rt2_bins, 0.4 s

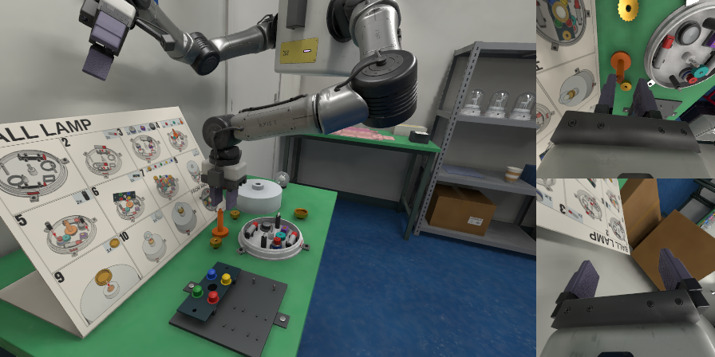R 662 185 403, 35 55 -76, -24 83 50, 94. L 447 249 96, 0 0 -100, -62 78 0, 29. Base. Camera 655 778 380, -50 -79 -36, -86 51 7

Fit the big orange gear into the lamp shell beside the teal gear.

0 128 128 128 128 128 128 0 133 123 128 128 128 130 175 128 128 128
